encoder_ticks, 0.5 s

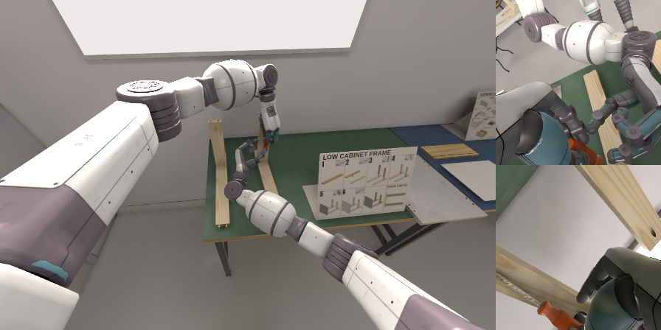R joints 43 12 -64 79 -80 -73 15, 778 -28 994, 58 -76 28, 72 64 26, 24, tips 22 27 153, 22 89 154, 8 54 92. L joints 95 7 -93 50 -68 87 64, 795 -60 1038, 29 2 -96, 86 43 26, 11, tips 21 -44 153, 34 -71 154, 9 -79 154. Torso joints 557. Base. Head 2 46. Camera 124 3 1538, 70 3 -72, 4 -100 0
2542,2185,1322,2942,1140,1222,2216,24,22,27,153,22,89,154,8,54,92,3131,2132,984,2612,1270,3040,2781,11,21,-44,153,34,-71,154,9,-79,154,557,0,0,2048,2072,2571

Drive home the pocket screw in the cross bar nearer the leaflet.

2543,2185,1322,2941,1141,1223,2217,25,22,27,153,22,89,154,8,54,93,3139,2060,948,2518,1236,3144,2583,0,25,-72,142,31,-57,149,8,-66,149,556,0,0,2048,2072,2571
